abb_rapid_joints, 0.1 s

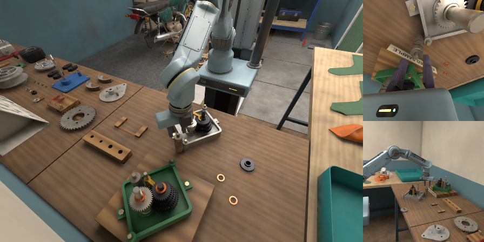R joints -10 49 -3 67 -18 76 -65, 693 88 116, 0 0 -100, -76 65 0, 34. Torso joints 523. Base. Camera 1006 273 538, -60 -35 -72, -48 88 -3
MoveAbsJ [-9.5,49.0,-3.4,67.0,-18.2,75.6,-64.9], vmax, fine, tool0;
g_MoveTo 34.0;
Set_torso [522.8];
Set_base [0.0,0.0,0.0];

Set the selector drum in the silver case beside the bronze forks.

MoveAbsJ [-9.5,50.2,-3.1,68.5,-17.2,72.4,-63.8], vmax, fine, tool0;
Set_base [-0.1,0.0,0.0];
